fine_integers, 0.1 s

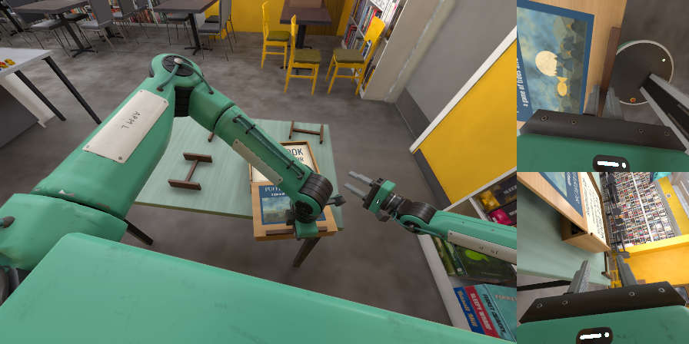R 577 -218 109, 60 78 -17, 20 6 98, 45. L 366 -53 87, 0 0 -100, -96 -28 0, 13. Base. Camera 130 14 642, 61 14 -78, 22 -98 0
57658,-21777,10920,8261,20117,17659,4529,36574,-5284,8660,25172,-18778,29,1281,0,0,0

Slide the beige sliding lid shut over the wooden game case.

57631,-21745,10898,8258,20127,17648,4529,36819,-5143,8689,25256,-18670,7,0,3,3,3
